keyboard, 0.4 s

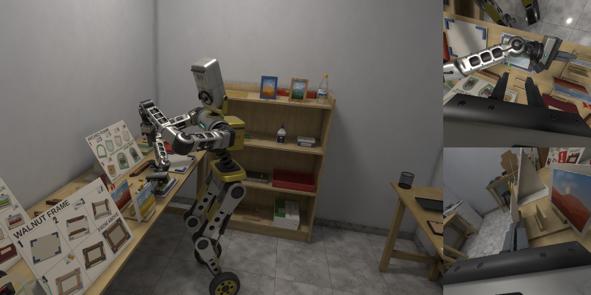R -307 750 1376, -14 25 -96, -96 21 19, 3. L -331 549 1531, 5 96 26, -19 27 -94, 36. Base. Camera 846, 2 34 94, 100 -6 0

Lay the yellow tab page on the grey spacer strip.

R> d4 r21 w52 k1 l7 x3
